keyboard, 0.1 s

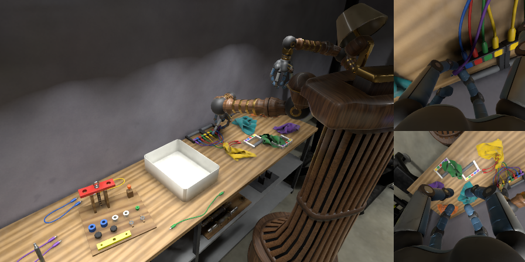R 597 684 1682, 0 100 0, -79 0 62, 44, tips 0 -32 178, 31 0 179, 0 31 178, -32 0 179. L 243 1120 1822, -18 98 10, -44 1 -90, 163, tips 0 148 155, 16 0 179, 0 -34 132, -13 0 177. Base. Camera 1170, 3 54 84, 100 -5 0

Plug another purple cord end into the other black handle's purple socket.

L> d2 s2 q4
